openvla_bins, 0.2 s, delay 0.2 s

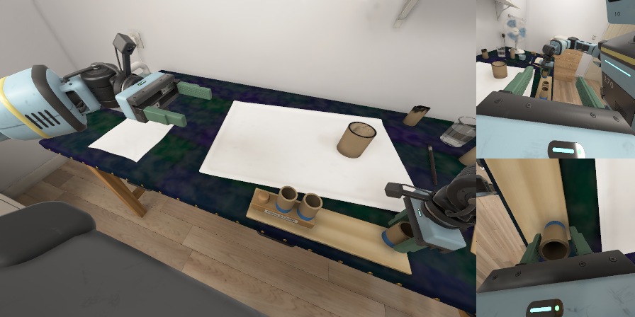R 394 189 431, 0 68 74, 35 -69 63, 53. L -83 -99 327, 93 27 -24, -36 70 -62, 85. Base. Head 22 48. Camera 1243, 0 -67 -74

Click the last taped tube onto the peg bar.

128 126 126 128 128 128 76 128 128 128 128 128 128 197 128 128 128 128 128
